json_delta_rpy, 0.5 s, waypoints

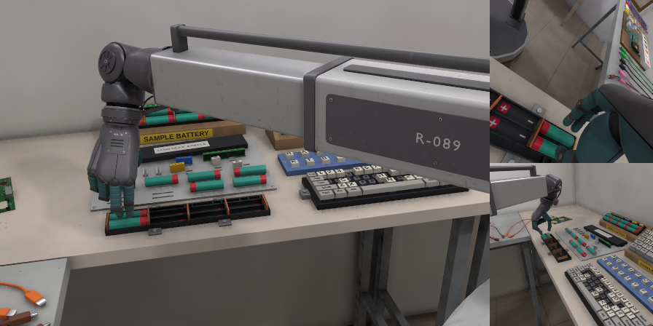R 669 339 42, 27 1 -96, -84 48 -23, 28, tips 15 26 122, 23 68 123, 7 69 123, -8 32 78, -18 32 70. Base. Camera -117 513 494, 80 -41 -44, -47 -88 -4

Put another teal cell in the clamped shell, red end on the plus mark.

{"arm": {"position": {"x": 31.3, "y": -27.7, "z": 0.9}, "rotation": {"roll": 3.6, "pitch": 2.6, "yaw": -45.7}, "grip": 0.29, "thumb": {"thumb_x": 0.5, "thumb_y": 1.0, "thumb_z": 0.1}, "index": {"index_x": 0.1, "index_y": -0.2, "index_z": 0.0}, "middle": {"middle_x": 0.0, "middle_y": 0.1, "middle_z": 0.0}, "ring": {"ring_x": 0.0, "ring_y": -0.1, "ring_z": -0.2}, "little": {"little_x": 0.5, "little_y": 0.0, "little_z": -0.4}}, "base": {"forward": -0.1, "left": 0.0, "turn_left": 0.0}}
